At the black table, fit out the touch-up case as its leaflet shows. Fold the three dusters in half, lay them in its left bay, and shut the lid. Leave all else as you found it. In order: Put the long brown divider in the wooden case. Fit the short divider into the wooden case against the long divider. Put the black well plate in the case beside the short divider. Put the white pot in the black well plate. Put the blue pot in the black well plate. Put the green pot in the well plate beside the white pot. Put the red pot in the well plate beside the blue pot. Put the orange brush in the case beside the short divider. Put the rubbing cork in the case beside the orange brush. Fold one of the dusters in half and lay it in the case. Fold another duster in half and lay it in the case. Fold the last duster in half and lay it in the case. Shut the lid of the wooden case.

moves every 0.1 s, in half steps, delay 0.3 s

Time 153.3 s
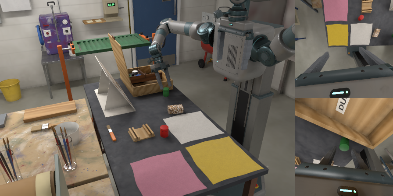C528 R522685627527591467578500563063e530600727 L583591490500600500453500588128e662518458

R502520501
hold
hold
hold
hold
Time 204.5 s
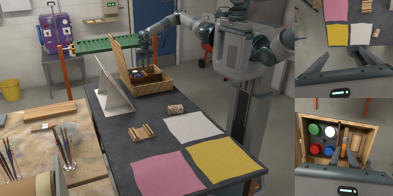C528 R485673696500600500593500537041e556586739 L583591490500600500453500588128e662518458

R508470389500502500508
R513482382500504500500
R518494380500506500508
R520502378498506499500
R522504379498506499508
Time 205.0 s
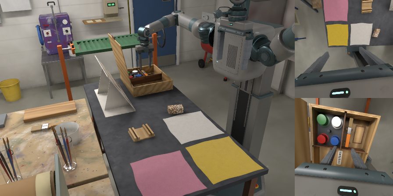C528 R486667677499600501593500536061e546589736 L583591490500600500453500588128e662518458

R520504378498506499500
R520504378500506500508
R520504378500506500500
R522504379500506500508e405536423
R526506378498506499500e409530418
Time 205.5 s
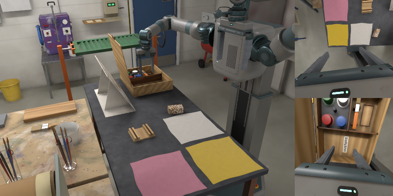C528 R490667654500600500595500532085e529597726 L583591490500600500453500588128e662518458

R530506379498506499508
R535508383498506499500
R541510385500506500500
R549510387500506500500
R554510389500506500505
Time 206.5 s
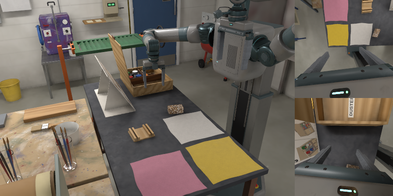C528 R506672602500600500597500522109e494612685 L583591489500600500453500588128e662518458

R575516404500508500503
R576520407498506499500
R576526413498506499500
R569540434
R561556459
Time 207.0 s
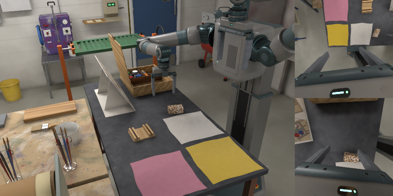C528 R520675583500600501598500517115e486620656 L583591489500600500453500588128e662518458

R545560483
R530556497500500500495
R516548503e510528501
R508544502
R502536501
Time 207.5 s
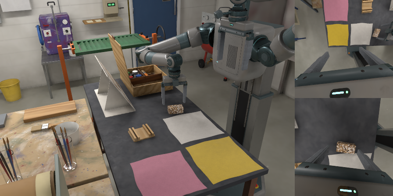C528 R533685572500600501599500515111e488630642 L583592489500600500453500588128e662518458

R502528501
R501516503
R501508503498500499497
hold
hold
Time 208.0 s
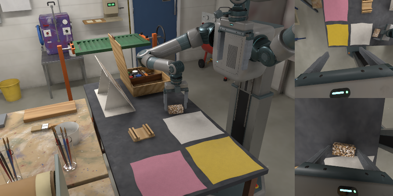C528 R534694572500600501599500515110e490634643 L583592489500600500453500588128e662518458

hold
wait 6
R501498503500500500460
R501498503500500500460
R501498503500500500460
R501500503499500502490
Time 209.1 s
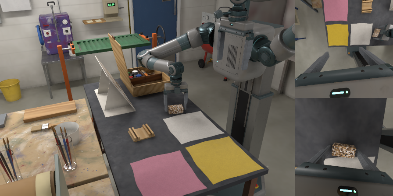C528 R534695572500600500599500515107e490635643 L583591489500600500453500588128e662518458

R501500503499500502490
R501500503500500500490
hold
hold
hold
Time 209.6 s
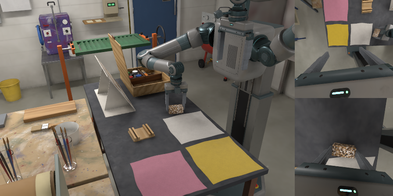C528 R534695572500600500599500515089e490635643 L583591489500600500453500588128e662518458

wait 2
R501492503
R501484503
R500472500
R500468500
R499464502
R496464505
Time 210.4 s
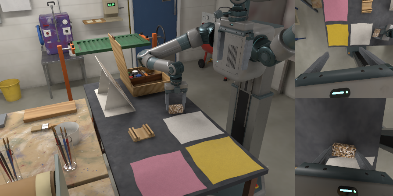C528 R534693572500600500599500515089e489634643 L583592489500600500453500588128e662518458

R487460506
R480456508
R476454509
R472452510
R470452514
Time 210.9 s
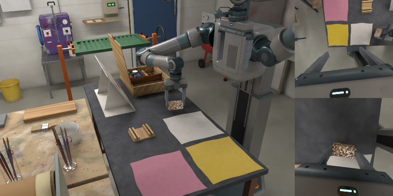C528 R533686573500600500599500515089e488629644 L583592489500600500453500588128e662518458

R467454517
R465458524500504500500
R462464532500508500500
R457474549500518500500
R451482566500526500500
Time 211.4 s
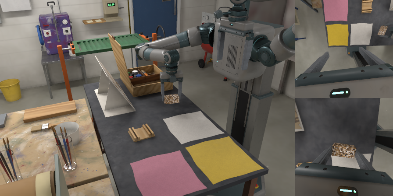C528 R526676575500600500599500515089e486621649 L583592489500600500453500588128e662518458

R446488577501530503500e516474608
R444490583501532503500
R445492585501532503500
R447492588500534500500
R450492591500534500500
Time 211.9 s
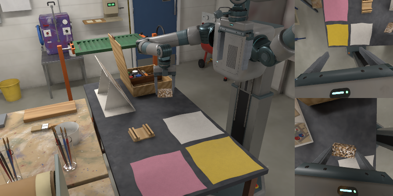C528 R516671587500600500600500500089e488615668 L583592489500600500453500588128e662518458

R454492592500534500500
R460494599502534501500
R465494602502534501500
R470494606499536502500
R475494610499536502500
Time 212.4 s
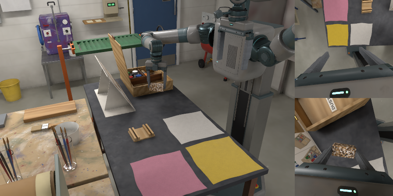C528 R504670608500600500596500472089e498611692 L583591490500600500453500588128e662518458

R480494613500536500500
R485494613502536501500
R489496614502536501500
R489496612502536501500
R489496614500536500500
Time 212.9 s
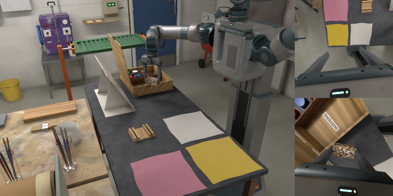C528 R498669629500600500587500450089e514604714 L583591490500600500453500588128e662518458

R491496615500536500500
R493496613500536500500
R498496613502536501500
R499498613502532501500e588462545
R501500614501528503500
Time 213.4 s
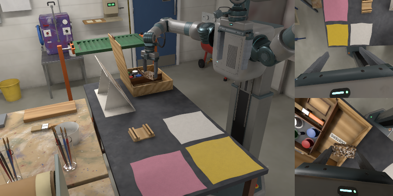C528 R495669656500600500568500427089e535594730 L583591490500600500453500588128e662518458

R506502613499526502500
R510504614499524502500
R514504614500522500500
R515506612502522501500
R513506603502520501500e567476515
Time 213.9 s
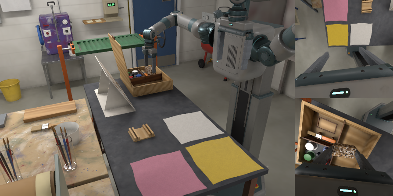C528 R495669678500600500553500415089e554585739 L583591490500600500453500588128e662518458

R512510592502518501500
R510518575500514500500
R509526557
R508534540
R505536529
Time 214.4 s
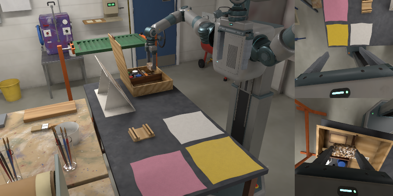C528 R497671700500600500539500408089e568580742 L583591490500600500453500588128e662518458

R505536516
R504534508
R504532501
R503532499
R503530499
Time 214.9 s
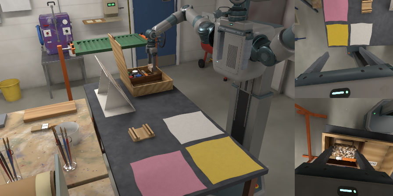C528 R498679708500600500537500407089e568579742 L583591490500600500453500588128e662518458

R503530499
R503528499
R503522499e492512499
R502514501
hold
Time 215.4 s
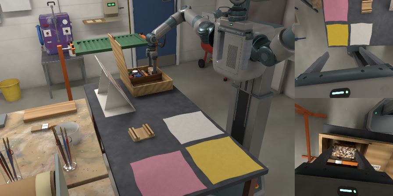C528 R498687708500600500537500407089e565580742 L583591490500600500453500588128e662518458

hold
hold
hold
hold
R503496497
R504496495
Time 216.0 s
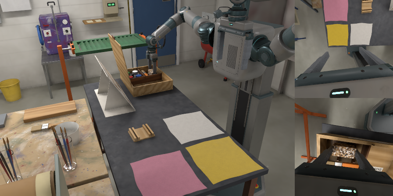C528 R498689708500600500537500407089e565582742 L583591490500600500453500588128e662518458

hold
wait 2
R503500499
R503502499
R503508499
R503510499
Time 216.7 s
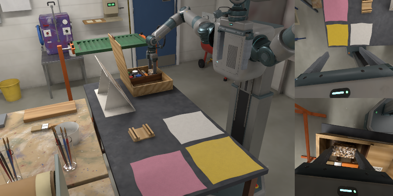C528 R498689707500600500537500407089e565582742 L583591490500600500453500588128e662518458

R503512499
R503510499
R503506499
hold
hold
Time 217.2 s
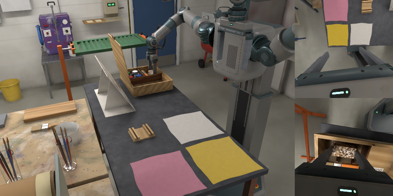C528 R498692707500600500537500407089e564582741 L583591490500600500453500588128e662518458

R503500499500500500510
R503500499500500500515
hold
R502496501
hold
hold
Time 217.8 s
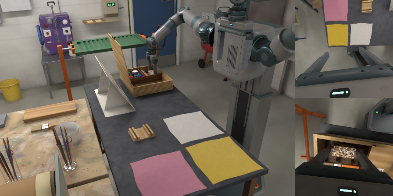C528 R498692707500600500537500407104e563582741 L583591490500600500453500588128e662518458

hold
hold
R503492499
R503482499
R503466499
R503454499
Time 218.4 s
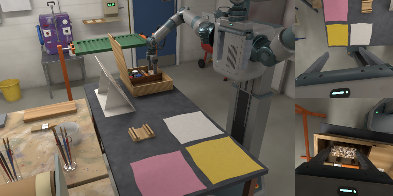C528 R498692707500600500537500407104e564582741 L583591490500600500453500588128e662518458

R503444499
R502438501
R503432499e522490503
R503426499e524492504
R503418499e526494504
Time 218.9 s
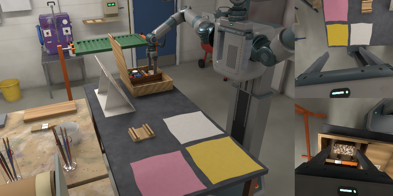C528 R498681707500600500537500407104e567580742 L583591490500600500453500588128e662518458

R503412499
R504416501
R504428499
R503448499
R503466499
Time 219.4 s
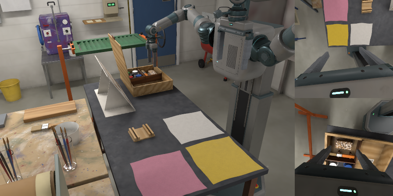C528 R498666707500600500537500407104e573578743 L583591490500600500453500588128e662518458

R502480501
hold
hold
R503498499
hold
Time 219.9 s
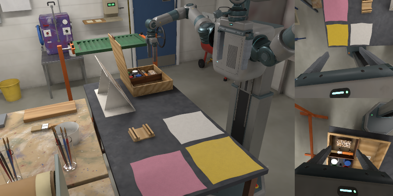C528 R498659707500600500537500407104e574576743 L583591490500600500453500588128e662518458

hold
B498503497
B491511488
B481522475
B472533464
B466542455
B463547451
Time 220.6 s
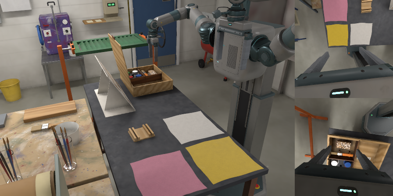C528 R510659711501600500532500405104e585576742 L584592490501600500458500591128e663519455

B463547450
B466542453
B471535460
B479525471
B489514485
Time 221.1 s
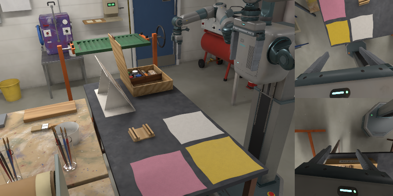C528 R561658716500600500516500401104e637576736 L596591485500600500474500596128e665518439

hold
hold
hold
hold
hold
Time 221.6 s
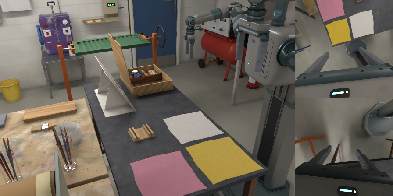C528 R570659717500600500512500401104e653576732 L596591485500600500477500597128e665518434

hold
hold
hold
hold
hold
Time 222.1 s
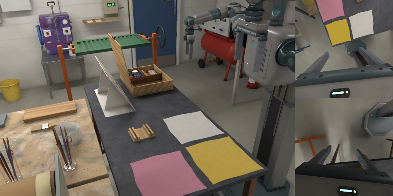C528 R571658717500600500512500401104e653576732 L597591485500600500477500597128e665518435

hold
hold
R501498492500496500500 L501502498
R497498484500492500500 L497506501500500500497e483508493
R493498470500486500500 L490512505e474512490
